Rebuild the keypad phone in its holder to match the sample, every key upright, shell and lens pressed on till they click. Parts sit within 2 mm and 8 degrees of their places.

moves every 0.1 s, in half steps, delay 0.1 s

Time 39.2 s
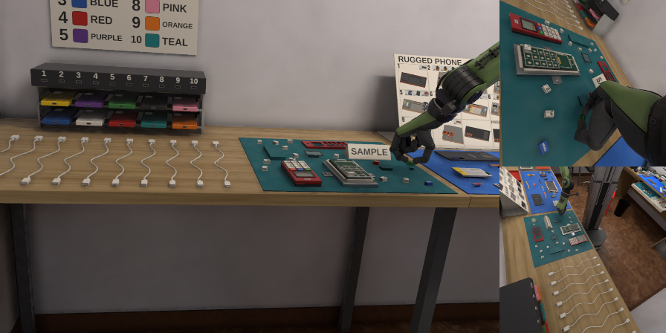C518 R605583526513599499423511563004t518533607i518558608m506545565r490542557e671483514

R498492473493462505500
R500492476493464505500
R500492476495464505500
R500492476495464505500
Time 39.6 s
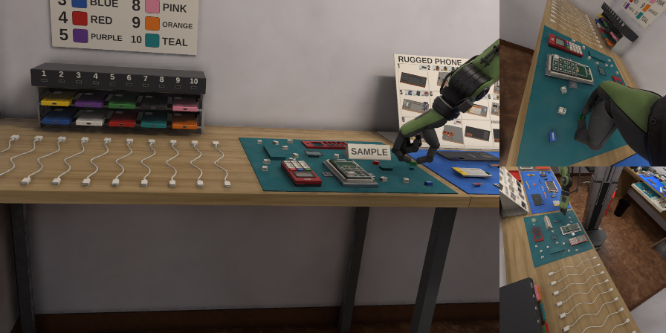C518 R604581520510600497408510539004t518533607i519558608m506545565r490542557e672478517

R500490474495464507500
R498490473497464510500
R498490473497464510500
R498488473496464512500
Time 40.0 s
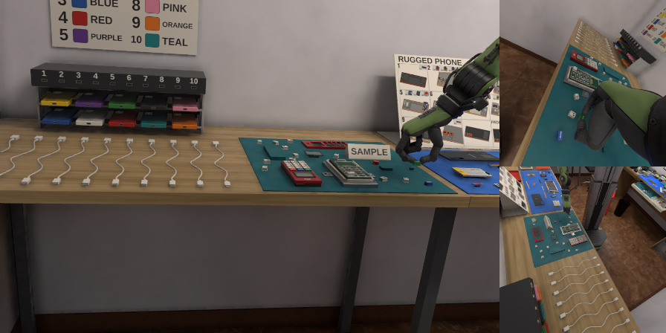C518 R603580515505600497401505512004t518533607i519558608m506545565r490542557e672474519

R498488471496464514500
R499490469498466516500
R499488467498468516500
R499488467498472516500
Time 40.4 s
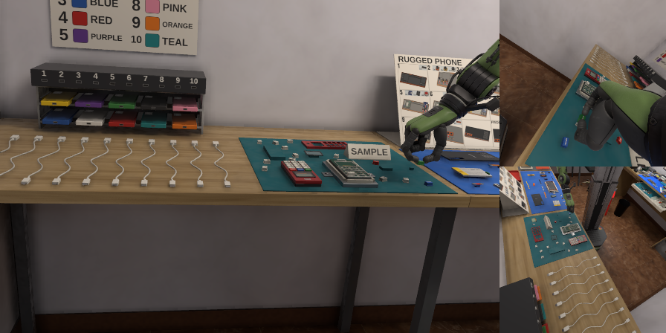C518 R602577509495600495401494486004t518533607i519558608m506545565r490542557e672472519

R500490474498478516500
R500494484499486510500
hold
hold
